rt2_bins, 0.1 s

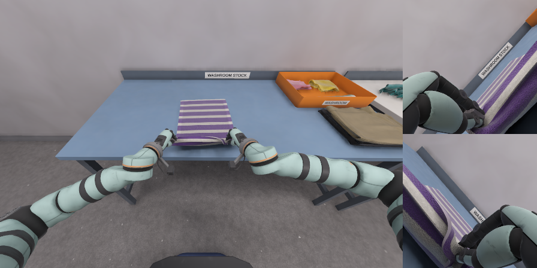R 560 -116 871, 49 13 -86, 83 23 51, 0, tips 12 33 105, 18 43 106, 2 42 105. L 553 114 880, 57 -16 -81, -78 21 -59, 0, tips 13 -36 105, 19 -41 105, 3 -40 106. Base. Head 0 34. Camera 191 0 1295, 69 0 -72, 0 -100 0

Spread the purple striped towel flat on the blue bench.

0 123 128 124 128 131 128 255 128 128 128 128 128 128 128 128 128 123 127 124 128 128 128 255 128 128 128 128 128 128 128 128 128 128 128 128 128 128
